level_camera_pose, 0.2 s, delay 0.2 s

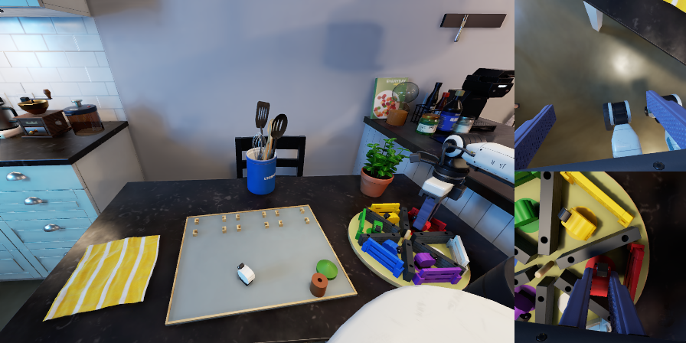R 509 470 474, 0 100 0, 85 0 52, 21. L -362 326 22, 0 100 0, 74 0 67, 128. Base. Head -42 31. Camera 526, 0 51 86, 100 0 0
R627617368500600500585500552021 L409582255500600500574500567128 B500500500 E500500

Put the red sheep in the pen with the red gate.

R627621368500600500585500552000
